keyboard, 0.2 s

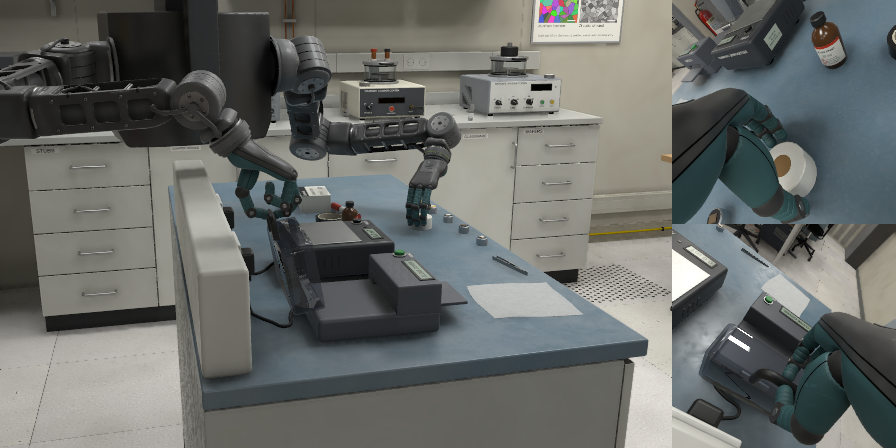R -101 315 1125, 0 100 -1, 97 0 23, 0, tips 18 36 105, 19 56 108, 6 45 62, -11 43 56. L 201 467 1720, -2 100 -2, 45 3 89, 67, tips 15 -7 124, 21 -90 126, 4 -89 125, -12 -89 122. Base. Camera 494, 0 27 96, 100 0 0

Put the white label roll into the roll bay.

L> f9 x4 middle 0 1 0
